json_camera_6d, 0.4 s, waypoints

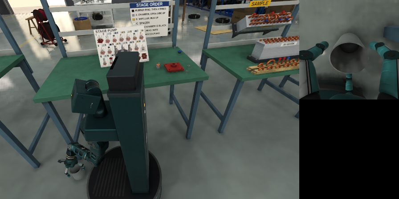R -631 592 1267, 2 79 61, 49 -54 68, 116, tips 0 -68 153, 57 33 153, -57 33 153. Base. Camera 1328, -3 -79 -62
{"arm": {"position": [-0.631, 0.592, 1.267], "rotation": [-0.871, -0.284, 0.400, 0.490, -0.544, 0.681], "gripper": 0.116, "thumb": [0.000, -0.068, 0.153], "index": [0.057, 0.033, 0.153], "middle": [-0.057, 0.033, 0.153]}, "base": [0.000, 0.000, 0.000]}

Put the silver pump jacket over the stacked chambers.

{"arm": {"position": [-0.630, 0.593, 1.268], "rotation": [-0.871, -0.286, 0.399, 0.490, -0.544, 0.681], "gripper": 0.105, "thumb": [0.000, -0.060, 0.153], "index": [0.053, 0.031, 0.152], "middle": [-0.053, 0.030, 0.152]}, "base": [0.000, 0.000, -0.001]}
